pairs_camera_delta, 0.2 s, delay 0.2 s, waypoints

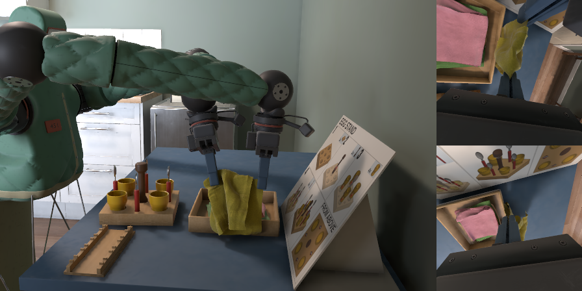R 99 85 939, -9 98 17, -9 16 -98, 2. L -9 80 953, 18 97 -17, -7 -16 -98, 2. Base. Camera 419, 2 -98 -22

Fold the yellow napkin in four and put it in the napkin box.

R: position x=+0 y=-2 z=+30 rotation rx=-1.4 ry=+0.0 rz=+0.0 grip=+3 | L: position x=+0 y=-2 z=+30 rotation rx=+0.4 ry=+0.0 rz=-0.1 grip=-2 | base forward=+0 left=-1 turn_left=+0.0
